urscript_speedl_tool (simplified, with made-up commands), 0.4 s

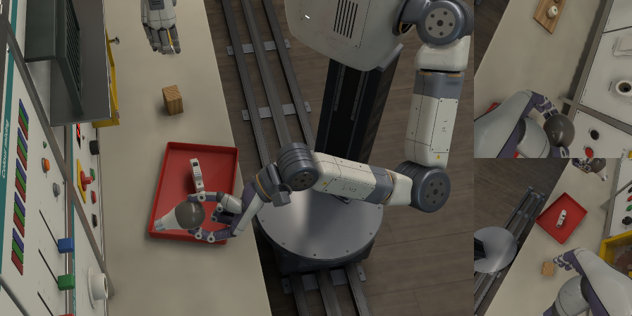R -150 975 1103, 11 88 46, 5 45 -89, 96, tips 15 -12 123, 21 106 124, 4 106 125, -13 107 122, -28 104 102. L -82 1020 607, -100 6 8, -1 -86 51, 50, tips 15 -10 124, 24 -75 125, 6 -74 125, -11 -43 56, -22 -42 51. Base. Camera 1225, 0 81 59, 100 0 0

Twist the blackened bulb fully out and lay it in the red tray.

right: speedl(in_tool([0.000, 0.000, 0.000, 0.00, 0.00, 0.00]), a=5)
right: rq_move(0)
right: set_thumb([0.000, 0.000, 0.000])
right: set_index([0.000, 0.000, 0.000])
right: set_middle([0.000, 0.000, 0.000])
right: set_ring([0.000, 0.000, 0.000])
right: set_little([0.000, 0.000, 0.000])
left: speedl(in_tool([-0.168, 0.034, 0.049, 0.19, -0.87, 1.27]), a=5)
left: rq_move(162)
left: set_thumb([-0.004, 0.000, -0.001])
left: set_index([0.000, 0.000, 0.000])
left: set_middle([0.000, 0.000, 0.000])
left: set_ring([0.000, 0.000, 0.000])
left: set_little([0.000, 0.000, 0.000])
set_base([0.000, 0.000, 0.000])
